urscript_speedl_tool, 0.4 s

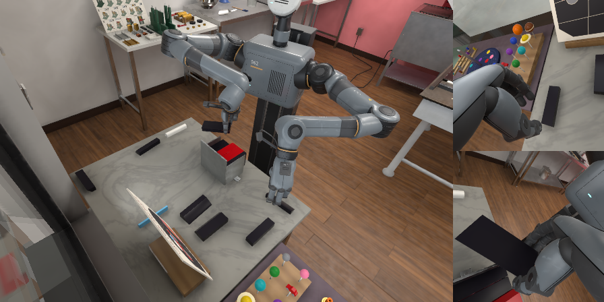R 43 683 867, -1 100 -5, 15 5 99, 51, tips 17 13 124, 27 80 125, 6 81 124, -14 43 56. L 188 676 518, -4 99 13, 7 -12 99, 35, tips 16 -21 124, 26 -73 124, 6 -72 125, -13 -41 67. Base. Camera 854, 4 69 72, 100 -6 0

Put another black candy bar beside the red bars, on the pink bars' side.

speedl(in_tool([-0.030, 0.017, 0.018, 0.00, -0.03, -0.73]), a=5) # right
rq_move(158) # right
set_thumb([0.000, 0.000, 0.000]) # right
set_index([0.000, 0.000, 0.000]) # right
set_middle([0.000, 0.000, 0.000]) # right
set_ring([0.000, 0.000, 0.000]) # right
speedl(in_tool([0.000, 0.000, 0.000, 0.00, 0.00, 0.00]), a=5) # left
rq_move(162) # left
set_thumb([0.000, 0.000, 0.000]) # left
set_index([0.000, 0.000, 0.000]) # left
set_middle([0.000, 0.000, 0.000]) # left
set_ring([0.000, 0.000, 0.000]) # left
set_base([0.000, 0.000, 0.000])
